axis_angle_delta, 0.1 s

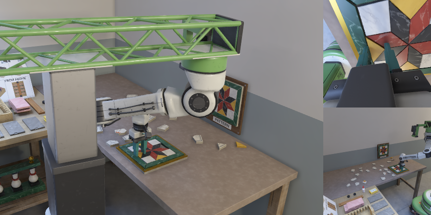R 309 437 37, 0 0 -100, 98 19 0, 32. Base. Camera -268 -901 897, 42 82 -40, 90 -44 5

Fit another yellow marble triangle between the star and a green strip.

position: 0.0 0.0 -0.1; gripper: 4.2
base: 0.0 0.0 0.0
